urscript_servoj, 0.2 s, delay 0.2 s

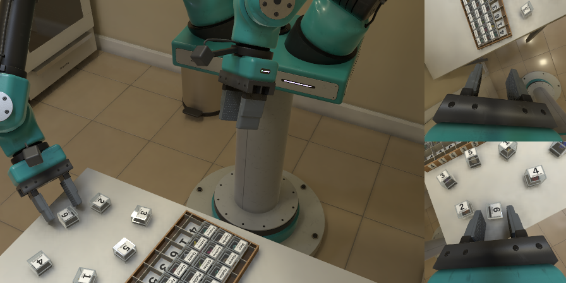R joints 3 56 77 44 37 74, 750 -159 824, 31 67 -67, 91 -42 1, 43. L joints -14 28 112 115 -28 -158, 571 110 983, 50 2 -87, -57 -74 -35, 48. Camera 1160 309 1488, -68 -29 -67, -39 92 0
servoj([0.0587, 0.9726, 1.3482, 0.7679, 0.6440, 1.2931]) # right
rq_move(138) # right
servoj([-0.2418, 0.4948, 1.9502, 2.0148, -0.4913, -2.7578]) # left
rq_move(125) # left

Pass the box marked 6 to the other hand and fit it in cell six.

servoj([0.0562, 0.9743, 1.3453, 0.7547, 0.6451, 1.3104]) # right
rq_move(247) # right
servoj([-0.2417, 0.4946, 1.9503, 2.0143, -0.4911, -2.7526]) # left
